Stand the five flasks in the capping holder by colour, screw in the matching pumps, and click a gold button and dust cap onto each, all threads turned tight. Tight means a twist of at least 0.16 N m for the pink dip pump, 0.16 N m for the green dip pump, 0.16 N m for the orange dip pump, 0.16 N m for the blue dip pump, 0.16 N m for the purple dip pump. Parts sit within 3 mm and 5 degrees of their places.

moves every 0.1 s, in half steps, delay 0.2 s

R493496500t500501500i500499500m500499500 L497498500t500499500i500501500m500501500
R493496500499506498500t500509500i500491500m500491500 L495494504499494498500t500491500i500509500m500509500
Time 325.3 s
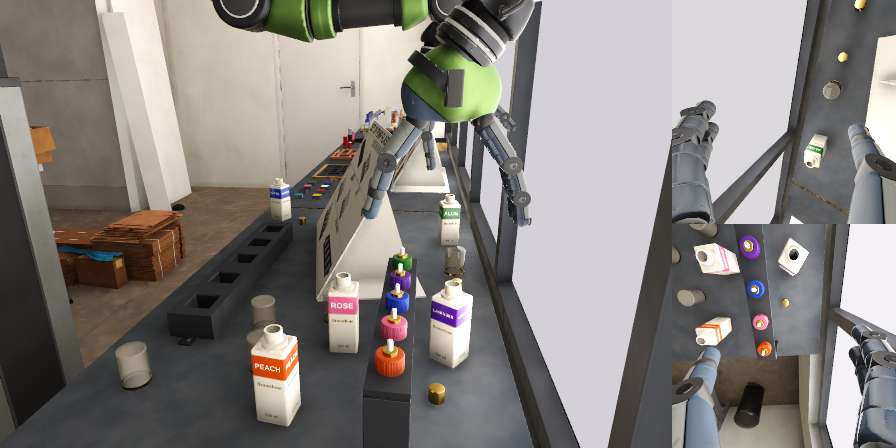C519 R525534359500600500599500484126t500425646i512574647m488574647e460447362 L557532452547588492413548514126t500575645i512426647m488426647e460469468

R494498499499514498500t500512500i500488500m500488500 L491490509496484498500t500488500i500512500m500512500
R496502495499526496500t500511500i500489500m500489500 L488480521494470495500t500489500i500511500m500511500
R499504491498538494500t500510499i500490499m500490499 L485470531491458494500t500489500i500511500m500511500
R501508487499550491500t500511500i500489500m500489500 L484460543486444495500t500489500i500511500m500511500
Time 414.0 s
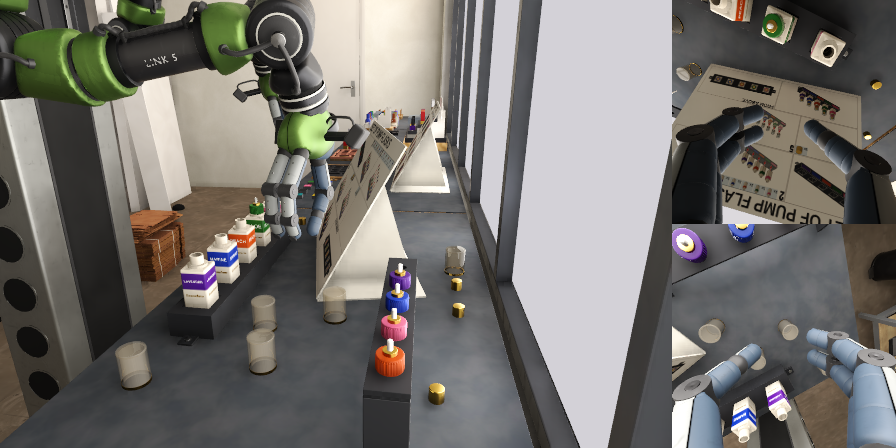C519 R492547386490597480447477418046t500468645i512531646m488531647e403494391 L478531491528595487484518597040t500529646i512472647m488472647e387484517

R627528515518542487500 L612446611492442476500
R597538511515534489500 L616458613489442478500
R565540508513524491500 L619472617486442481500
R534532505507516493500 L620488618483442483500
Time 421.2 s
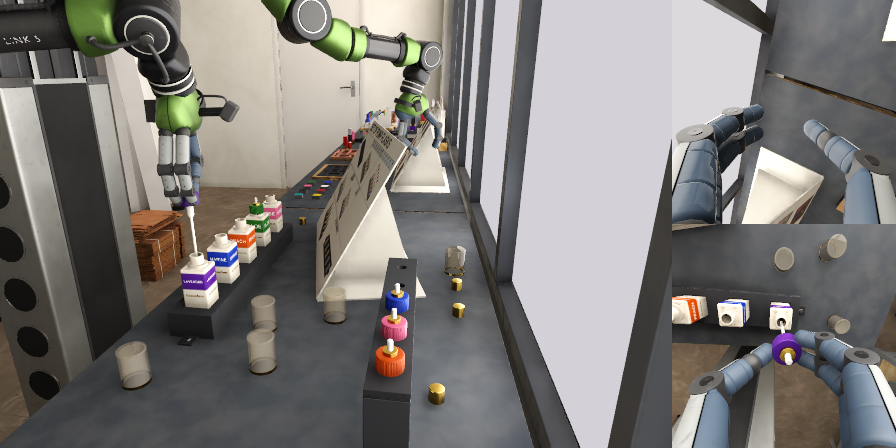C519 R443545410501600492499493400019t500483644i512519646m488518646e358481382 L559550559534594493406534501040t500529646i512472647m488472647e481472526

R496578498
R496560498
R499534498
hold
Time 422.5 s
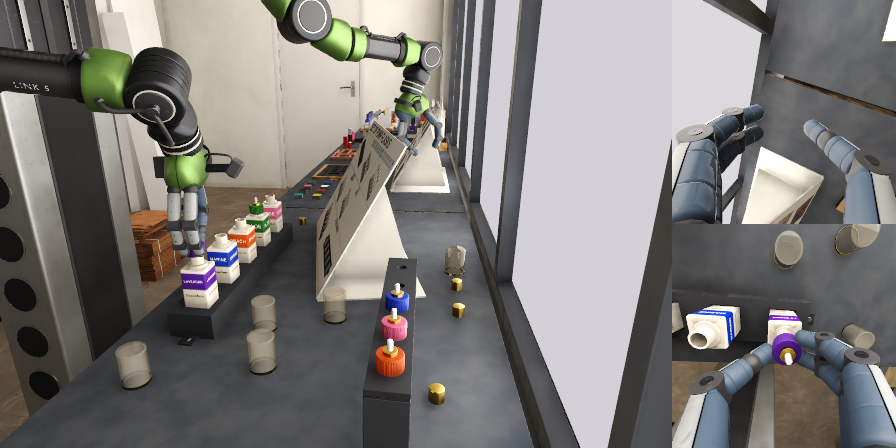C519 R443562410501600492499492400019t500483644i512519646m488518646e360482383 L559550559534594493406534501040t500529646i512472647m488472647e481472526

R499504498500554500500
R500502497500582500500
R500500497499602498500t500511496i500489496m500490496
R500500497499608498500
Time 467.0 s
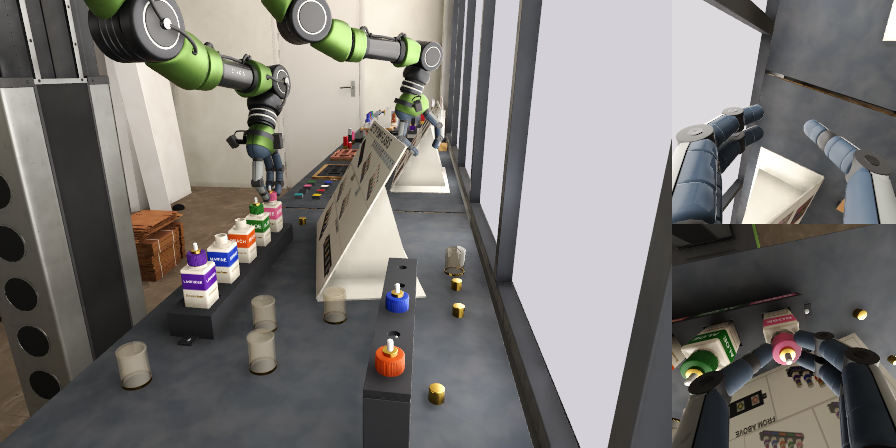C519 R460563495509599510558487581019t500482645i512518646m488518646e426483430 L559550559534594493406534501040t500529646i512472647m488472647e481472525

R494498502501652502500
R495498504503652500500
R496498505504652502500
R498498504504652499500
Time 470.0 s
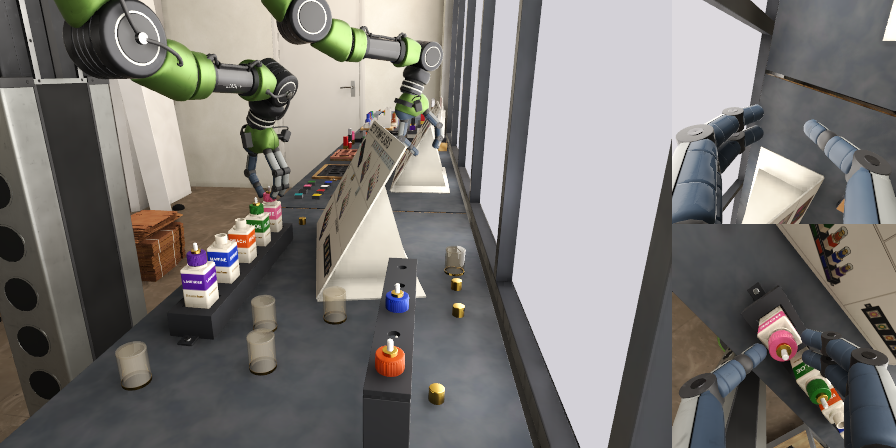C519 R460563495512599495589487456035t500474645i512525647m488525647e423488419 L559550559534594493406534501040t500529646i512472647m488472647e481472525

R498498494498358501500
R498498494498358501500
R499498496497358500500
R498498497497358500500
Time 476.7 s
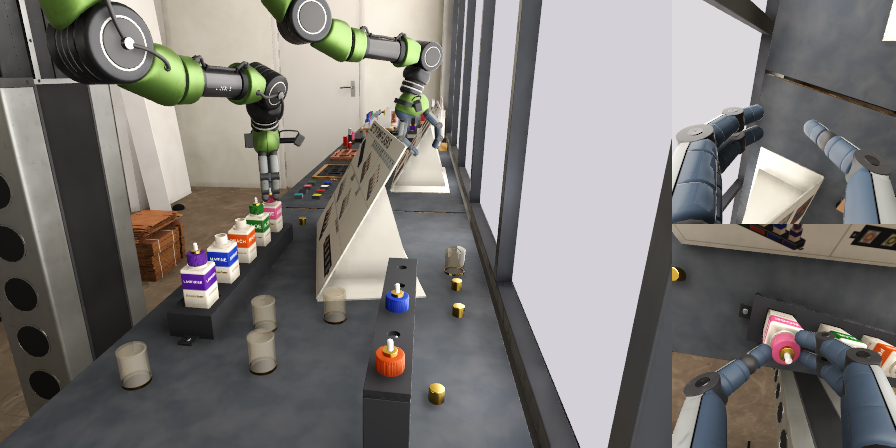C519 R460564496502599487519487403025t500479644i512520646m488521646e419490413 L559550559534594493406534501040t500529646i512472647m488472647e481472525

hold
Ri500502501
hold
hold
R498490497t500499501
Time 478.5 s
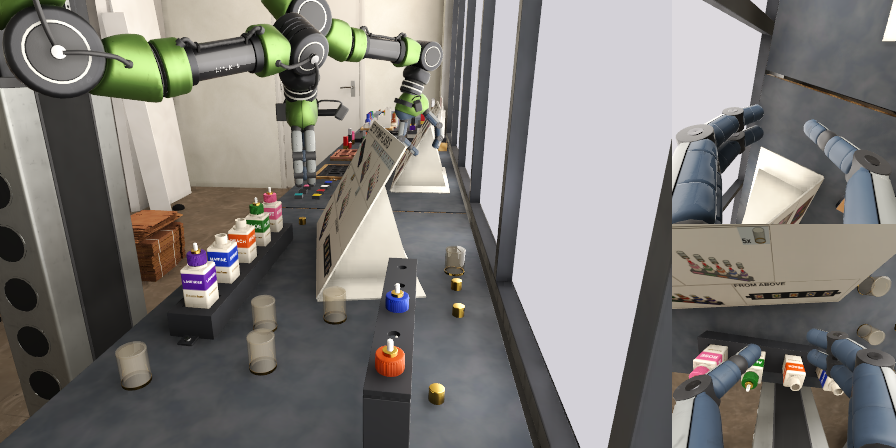C519 R485546452500600496508496400046t500468646i512530647m488531646e411494393 L559550559534594493406534501040t500529646i512472647m488472647e481472525

R554496343
R554498343498502501500
R554500343497504500500
R554504343
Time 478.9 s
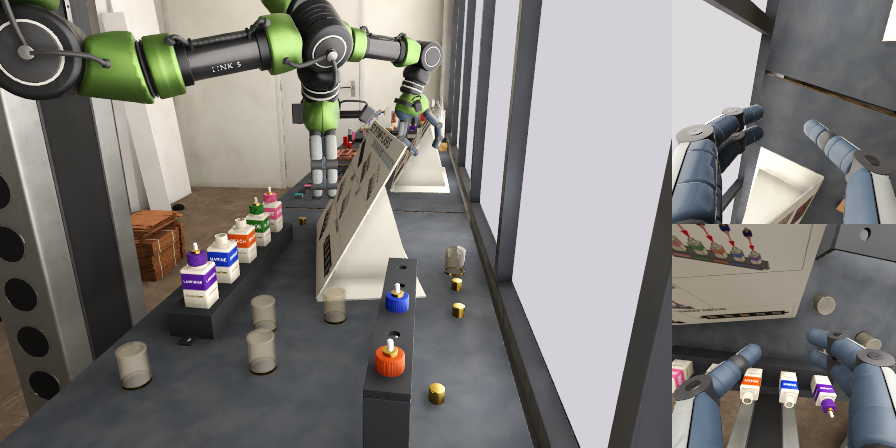C519 R496545423500600497506497400046t500468646i512530647m488531646e412494392 L559550559534594493406534501040t500529646i512472647m488472647e481472525

R554508343496506501500
R557512343496506501500
R559518349494506499500
R557528360494506499500
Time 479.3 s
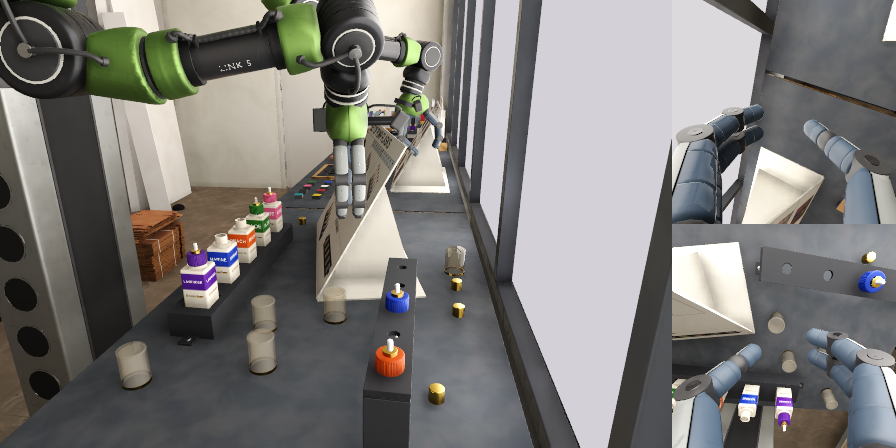C519 R505546397500600496503496400046t500468646i512530647m488531646e419493389 L559550559534594493406534501040t500529646i512472647m488472647e481472526

R549538383494506499500
R536544417494506499500
R521540450
R508526477
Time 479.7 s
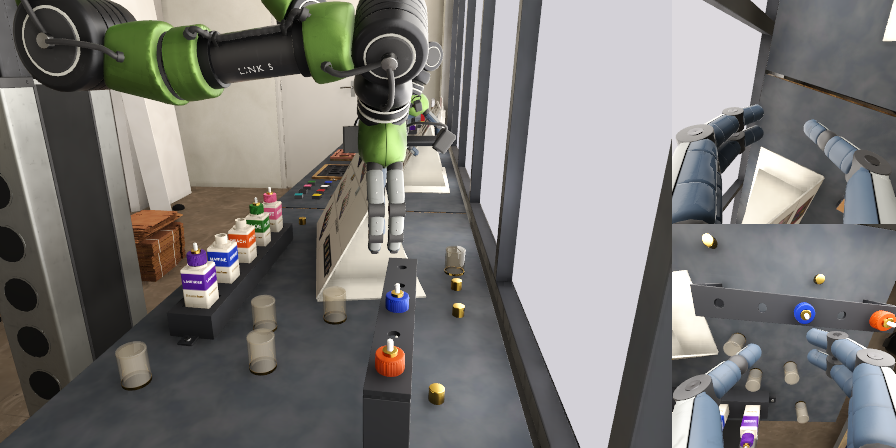C519 R513551378500600495500495400046t500468646i512530647m488531646e430491384 L559550559534594493406534501040t500529646i512472647m488472647e481472525

R501512492499502498500
hold
hold
hold
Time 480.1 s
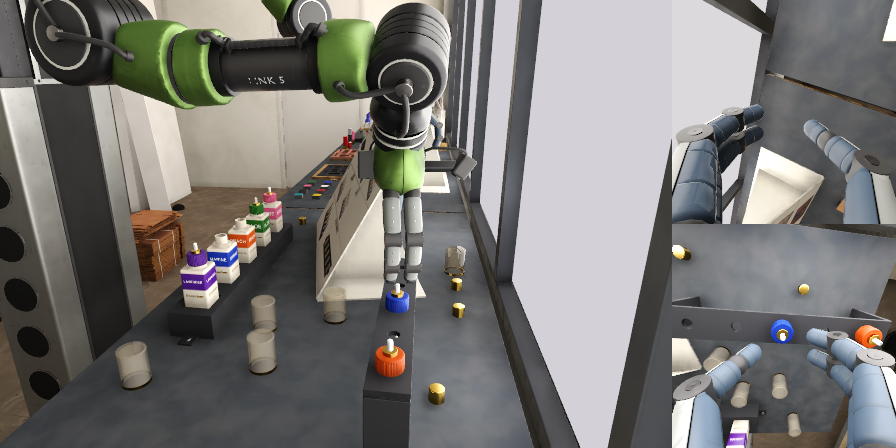C519 R515555374500600493498493400046t500468646i512530647m488531646e431490383 L559550559534594493406534501040t500529646i512472647m488472647e481472525

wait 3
R497500500
hold
hold
R498522501
R498546501t500504500i500495500m500496500
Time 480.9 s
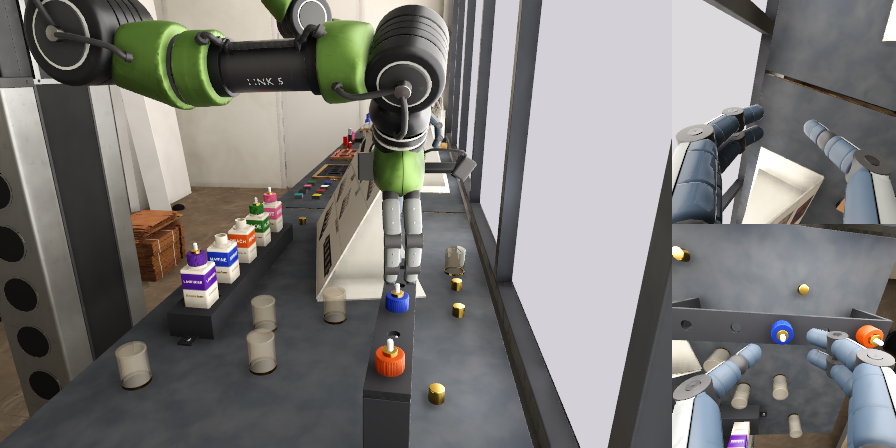C519 R515556374500600493498493400046t500468646i512530647m488531646e431490383 L559550559534594493406534501040t500529646i512472647m488472647e481472525

R498560501501498502500t500512500i500488500m500488500
R500558500t500512500i500488500
R499540498t500508500i500497500m500493500
Rt500504499i500496499m500497499
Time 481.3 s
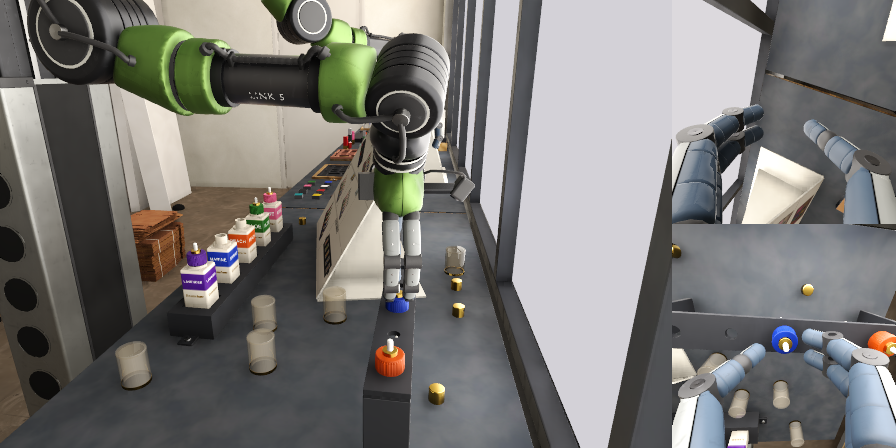C519 R515565374499600494499494400025t500479646i512520647m488521647e433489383 L559550559534594493406534501040t500529646i512472647m488472647e481472525

R497506500499500498500t500509497i500492498m500493498
Rt500513495i500487496m500489497
Rt500513495
hold
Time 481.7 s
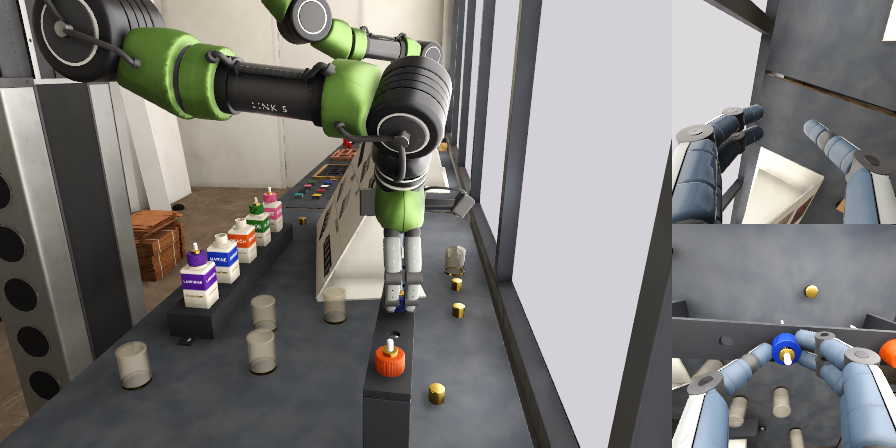C519 R515566375500600493499493400019t500482644i512518646m488518646e434489383 L559550559534594493406534501040t500529646i512472647m488472647e481472525

R498486497
R498462497
R499430498
R497404500
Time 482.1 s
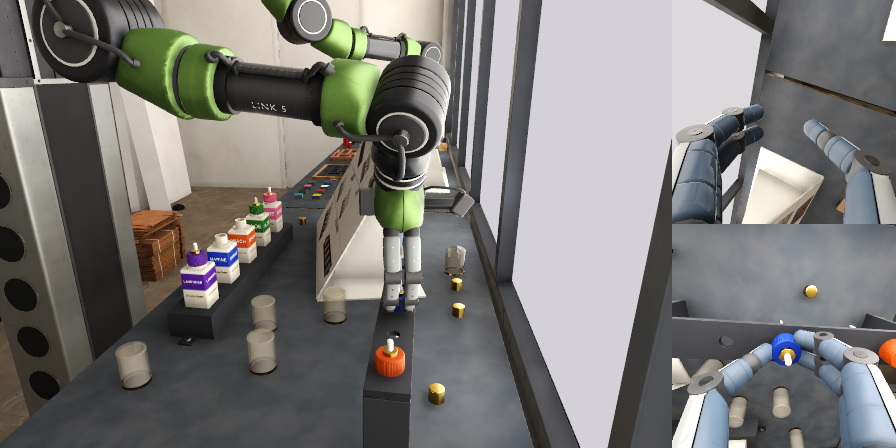C519 R515563374500600493499493400019t500482644i512518646m488519646e433489383 L559550559534594493406534501040t500529646i512472647m488472647e481472525

R497394500
R496400501
R485418511498498501500
R468440531496496501500
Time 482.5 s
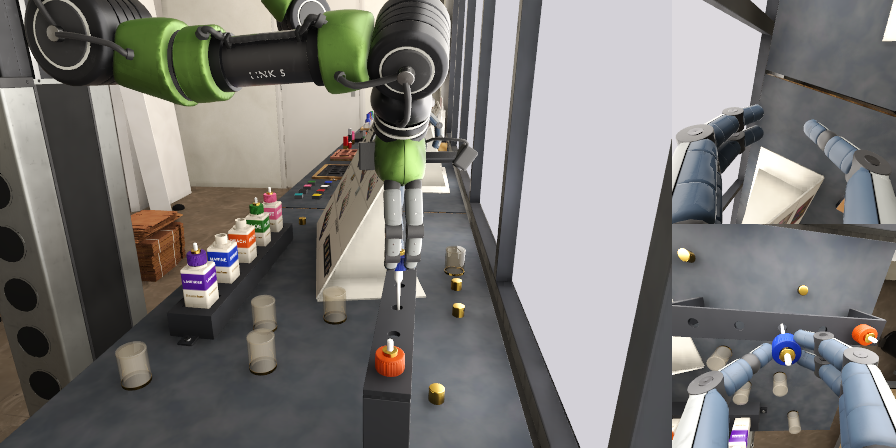C519 R515547375500600493499493400019t500482644i512518646m488519646e431490383 L559550559534594493406534501040t500529646i512472647m488472647e481472525

R441456558493494500500
R415466584489490498500
R395468601487486499500
R384470609487484499500
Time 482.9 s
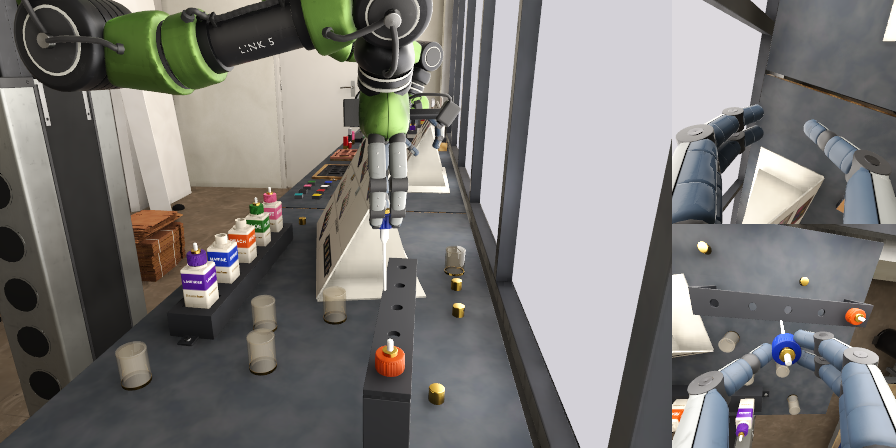C519 R508540383501599489502489401019t500482644i512518646m488519646e423492387 L559550559533594493406534501040t500529646i512472647m488472647e481472525

R379468609489480498500
R378468608492476499500
R377466603497472500500
R374464599501470502500
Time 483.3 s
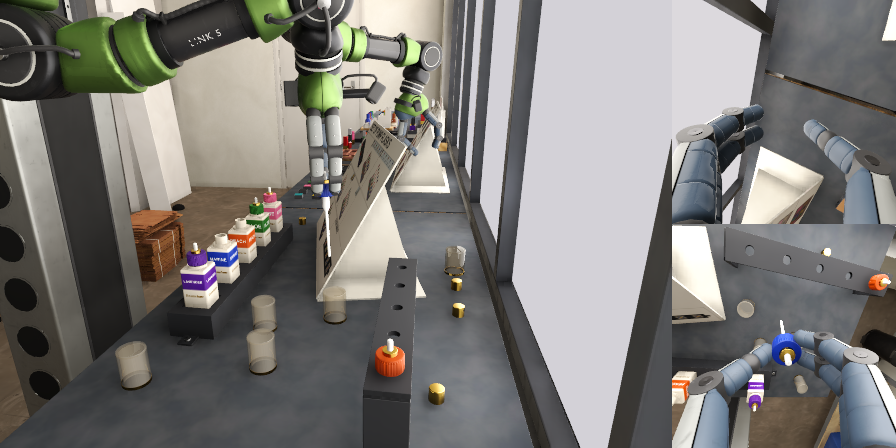C519 R489534401504598482512481403019t500482644i512518646m488519646e404494390 L559550559534594493406534501040t500529646i512472647m488472647e481472526

R369468595505468504500
R364476591509466506500
R367494586513466508500
R375514580516468508500
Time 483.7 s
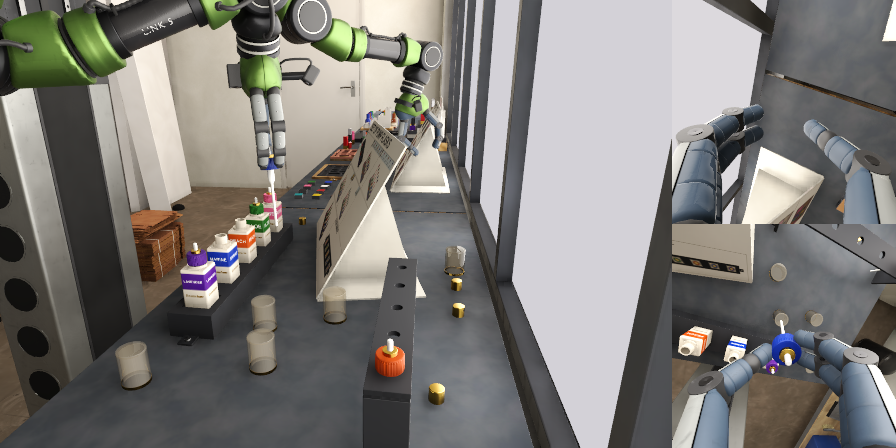C519 R467529418506598483530482406019t500482644i512518646m488519646e389493385 L559550559534594493406534501040t500529646i512472647m488472647e481472526

R399532565516474508500
R430544546513480508500
R460540526512488506500
R482526513
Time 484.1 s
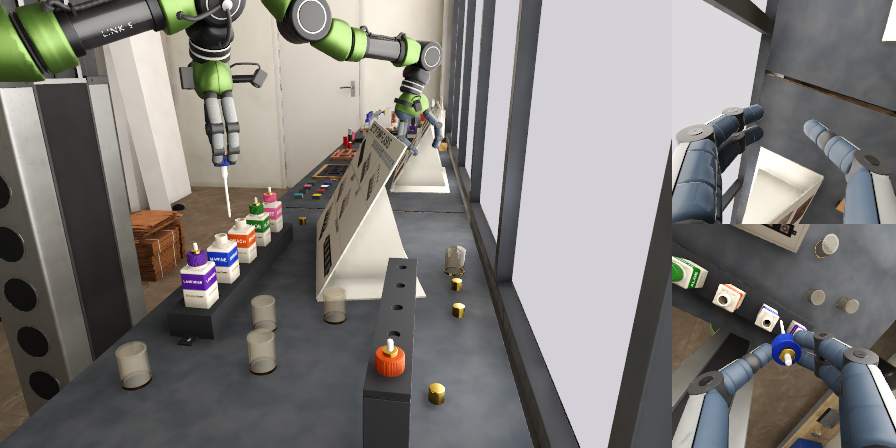C519 R450532430504600491545490411019t500482644i512518646m488519646e381490377 L559550559534594493406534501040t500529646i512472647m488472647e481472526

hold
hold
hold
Rt500511496m500490496
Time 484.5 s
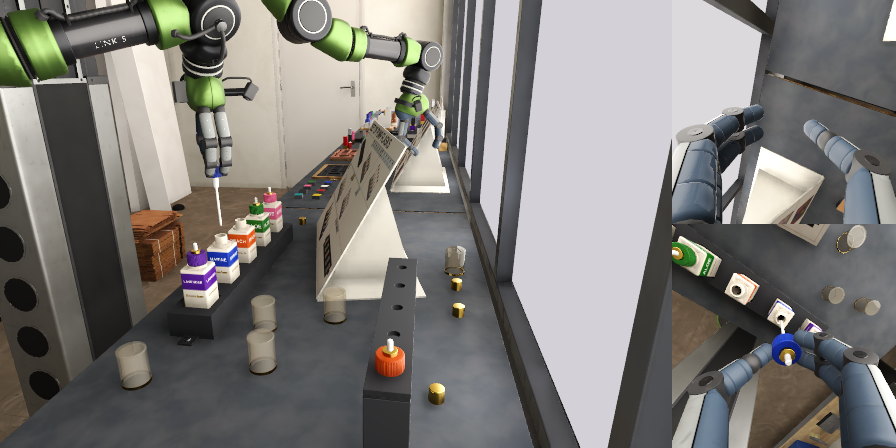C519 R448536432503600495548494412019t500482644i512518646m488519646e380489376 L559550559534594493406534501040t500529646i512472647m488472647e481472526

R497504500
R497520500498500501500
R496540498496500501500
R498564497
R498582497
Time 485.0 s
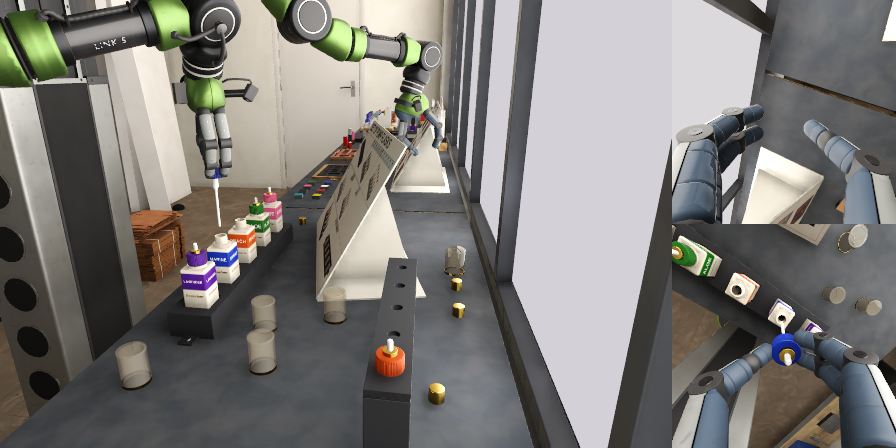C519 R447538432502600494548494412019t500482644i512518646m488518646e380490376 L559550559534594493406534501040t500529646i512472647m488472647e481472526

R497592500
R497592500
R496578498
R498560497
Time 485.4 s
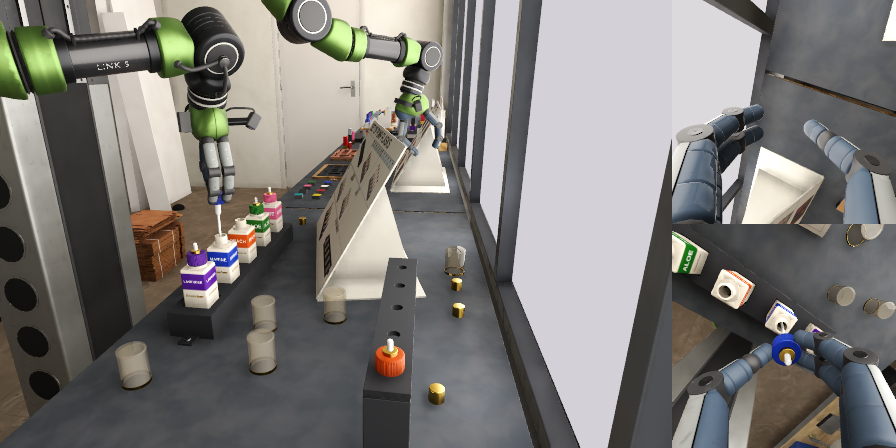C519 R447553432502600493548492412019t500482644i512518646m488518646e381490376 L559550559534594493406534501040t500529646i512472647m488472647e481472526

R498536497
hold
R497504500
hold
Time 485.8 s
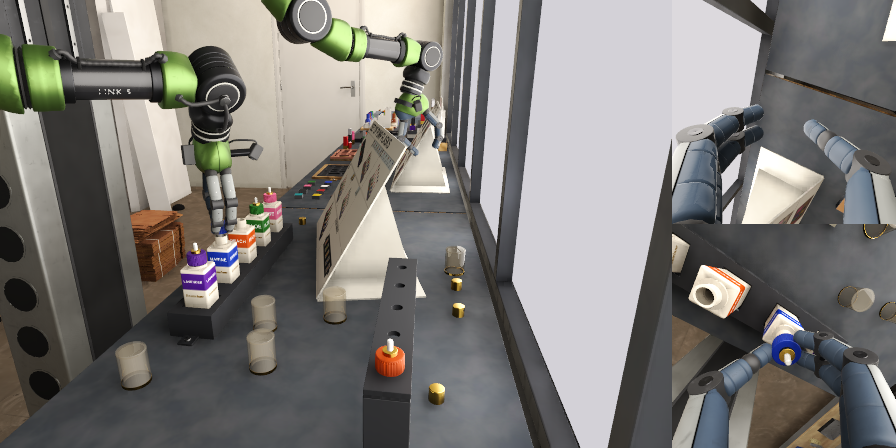C519 R447561431502600493548492413019t500482644i512518646m488518646e381490376 L559550559534594493406534501040t500529646i512472647m488472647e481472526

hold
R497502500502500499500
R499504498503500498500
R499508498
R499508498502502499500
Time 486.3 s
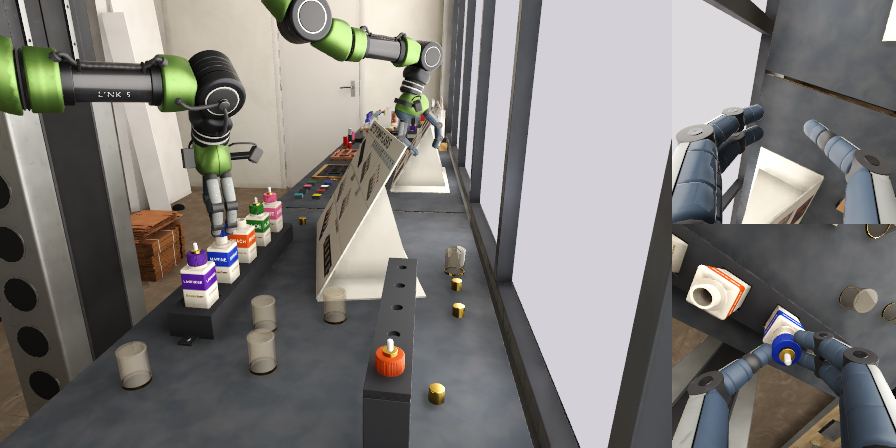C519 R447562432503600493548493412019t500482644i512518646m488518646e381490376 L559550559534594493406534501040t500529646i512472647m488472647e481472526

R497508500500522500500
R499504498500546500500
R499502498500578500500
R500500497499600498500
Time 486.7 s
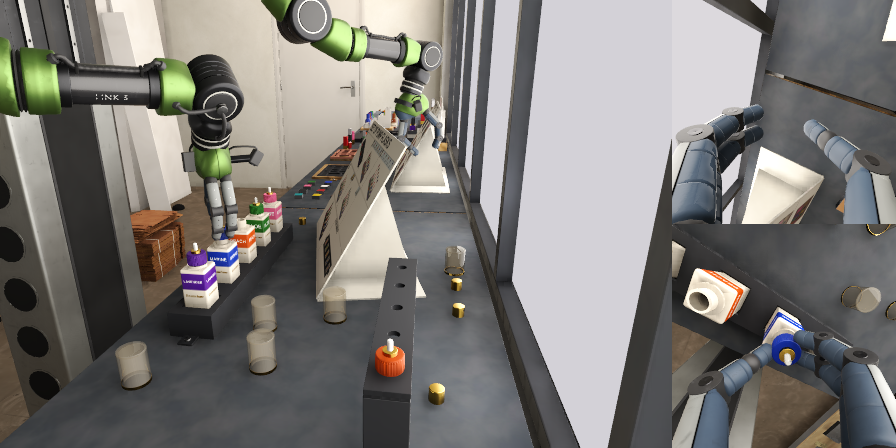C519 R448563432502600493538493408019t500482644i512518646m488518646e380489375 L559550559534594493406534501040t500529646i512472647m488472647e481472526

R502500499500616497500
R500500497502618499500
R500500497503606498500
R502500499503584498500
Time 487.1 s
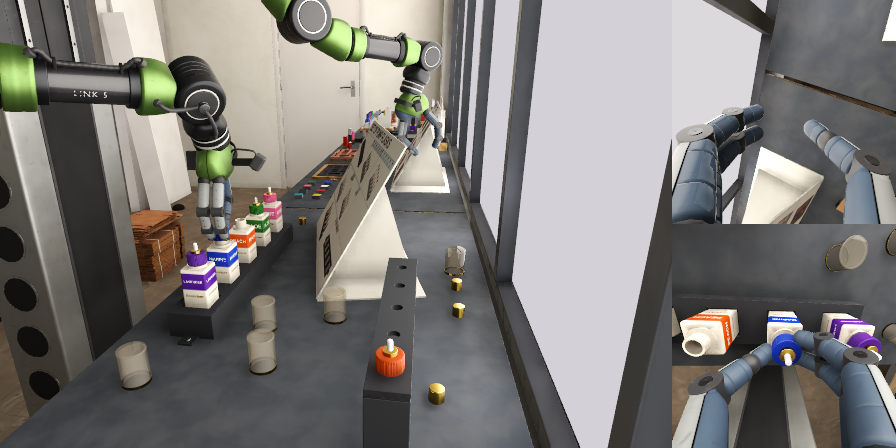C519 R448563431497600493470492405019t500482644i512518646m488518646e376487370 L559550559534594493406534501040t500529646i512472647m488472647e481472526

R500500500502554499500
hold
hold
Rt500510497i500489496m500490497
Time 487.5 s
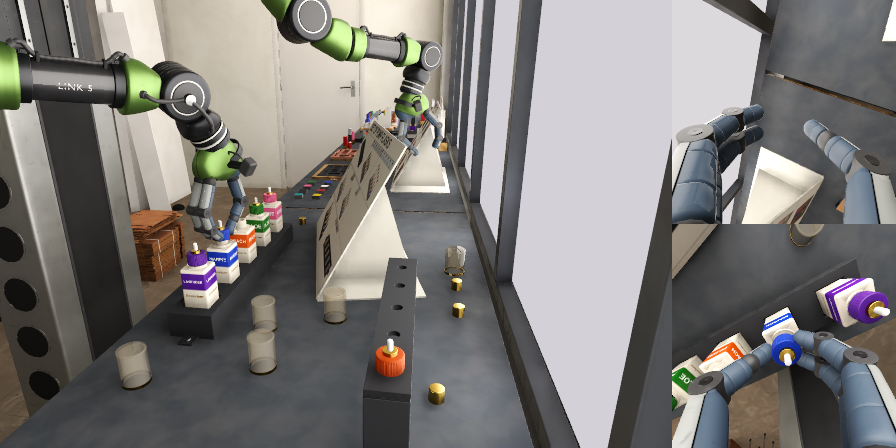C519 R448563431496600495443493418019t500482644i512518646m488518646e376486366 L559550559534594493406534501040t500529646i512472647m488472647e481472526

hold
hold
R497500500499498498500t500505498i500495498m500495498
R497500500499492498500t500501500i500500501m500501500
R497498500496470501500t500499500i500502500m500502500
